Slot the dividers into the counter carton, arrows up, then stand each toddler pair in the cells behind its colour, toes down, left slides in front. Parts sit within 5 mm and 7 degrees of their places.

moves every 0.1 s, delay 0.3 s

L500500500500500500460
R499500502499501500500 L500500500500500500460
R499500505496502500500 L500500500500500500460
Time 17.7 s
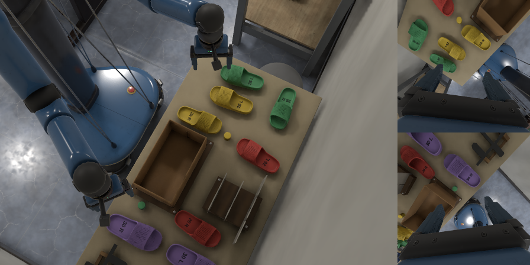C571 R438787298506600493408502460094e391753363 L510778402506600494400506500094e451746456

R498500510492504500500
R496500515489507499500
R494500521486508499500 L499499501500500500460
R492499524484508498500 L499499501500500500460
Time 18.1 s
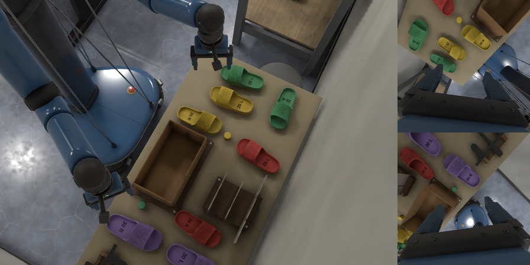C571 R438787299505599489408501462094e390753365 L510778402506600494400506500086e451746456

R492499527484508498500
R492499529484507498500
R492499530483504497500
R491499532483502496500
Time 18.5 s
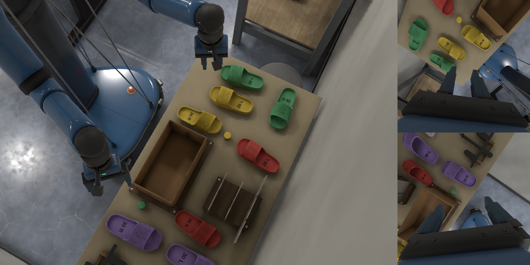C571 R435787308505594467404496474094e381757379 L510778402506600494400506500028e451746456

R491498534483499495500
R492498534484495495500
R493498533486492495500
R495498531487489494500
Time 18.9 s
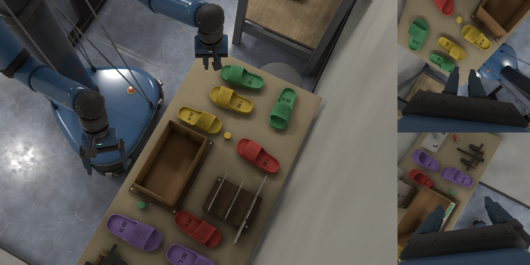C571 R432786322507582444402495481094e364758394 L510778402506600494400506500024e451746456

R496498529488487494500
R496499527490486495500
R497499526492485495500
R498499526493484495500
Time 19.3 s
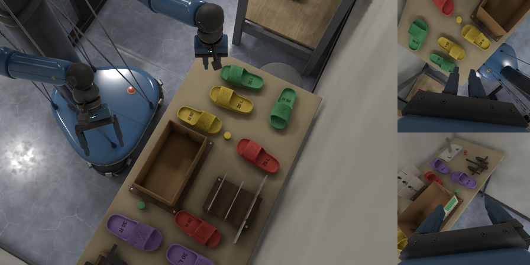C571 R429785337522567429405498468094e341752398 L510777402506600494400506500024e451746456

R498499525494483496500
R498499523495483496500
R498499522496484496500
R498499521496484496500
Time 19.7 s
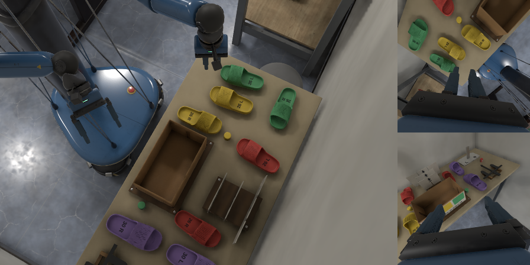C571 R428785348544556429415499447094e324744388 L510778402506600494400506500024e451746456

R499500517497487497500
R499500512499491498500
R500500507500495499500
hold
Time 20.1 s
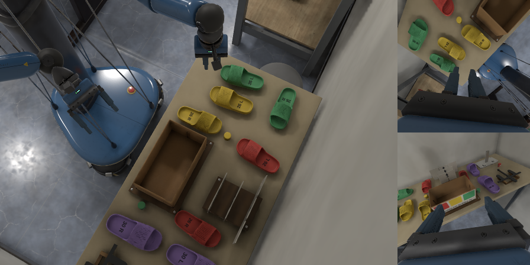C571 R427784358563548439430500428094e316737374 L510777402506600494400506500024e451746456

R500500500500499500500
hold
hold
hold
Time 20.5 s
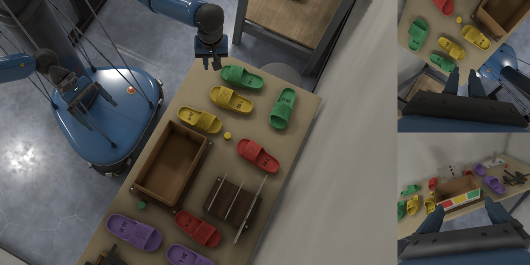C571 R427784360568547443435500424094e315735369 L510778402506600494400506500024e451746456

B501500497
B505502488
B510503475
R501500500 B515505463
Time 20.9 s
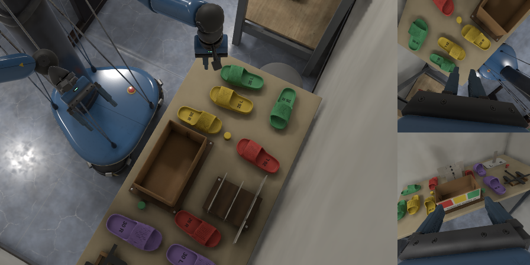C571 R427784360568547443436500423094e314734370 L510777402506600494400506500024e451746456

B518506453
B522507444
B525507436
B528508430
